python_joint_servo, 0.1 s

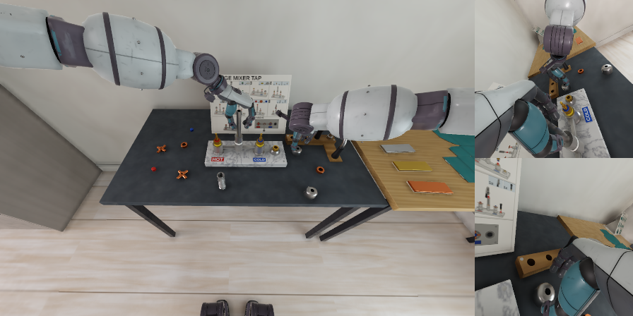R joints 119 47 -118 106 49 -82 121, 740 -292 852, 1 -1 -100, 63 -77 2, 60, tips 21 18 153, 34 98 154, 9 99 155. L joints 131 35 -118 100 113 -34 -22, 720 -1 983, 1 0 -100, -29 96 0, 30, tips 21 -33 153, 33 -83 155, 9 -83 154. Torso joints 457. Base. Head 1 52. Camera 203 1 1409, 62 1 -78, 2 -100 0
right.servo_j([2.068, 0.821, -2.057, 1.854, 0.854, -1.430, 2.114])
right.gripper.move(0.060)
right.move_thumb(0.021, 0.018, 0.153)
right.move_index(0.034, 0.098, 0.154)
right.move_middle(0.009, 0.099, 0.155)
left.servo_j([2.280, 0.608, -2.053, 1.740, 1.980, -0.595, -0.384])
left.gripper.move(0.030)
left.move_thumb(0.021, -0.033, 0.153)
left.move_index(0.033, -0.083, 0.155)
left.move_middle(0.009, -0.083, 0.154)
torso.move(0.457)
base.move(0.000, 0.000, 0.000)
head.move(0.017, 0.901)

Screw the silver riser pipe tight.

right.servo_j([2.071, 0.823, -2.056, 1.856, 0.854, -1.431, 2.114])
right.move_middle(0.009, 0.098, 0.155)
left.servo_j([2.405, 0.565, -2.213, 1.808, 1.818, -0.446, -0.004])
left.move_middle(0.009, -0.083, 0.155)
torso.move(0.456)
